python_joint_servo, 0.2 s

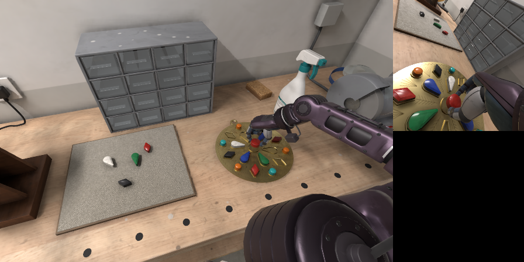R joints 109 122 -116 107 96 -51 -31, 281 -485 923, 0 0 -100, 98 22 0, 16, tips 12 19 104, 13 57 105, 6 38 52, -9 36 47, -18 35 43. Torso joints 684. Base. Head -43 46. Camera 108 -59 1406, 51 -47 -72, -68 -73 0
arm.servo_j([1.908, 2.123, -2.032, 1.874, 1.670, -0.886, -0.546])
arm.gripper.move(0.016)
arm.move_thumb(0.012, 0.019, 0.104)
arm.move_index(0.013, 0.057, 0.105)
arm.move_middle(0.006, 0.038, 0.052)
arm.move_ring(-0.009, 0.036, 0.047)
arm.move_little(-0.018, 0.035, 0.043)
torso.move(0.684)
base.move(0.000, 0.000, 0.000)
head.move(-0.751, 0.805)

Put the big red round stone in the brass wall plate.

arm.servo_j([1.913, 2.119, -2.064, 1.862, 1.670, -0.860, -0.559])
arm.gripper.move(0.000)
arm.move_thumb(0.013, 0.034, 0.100)
arm.move_index(0.015, 0.043, 0.101)
arm.move_middle(0.006, 0.038, 0.053)
head.move(-0.749, 0.805)
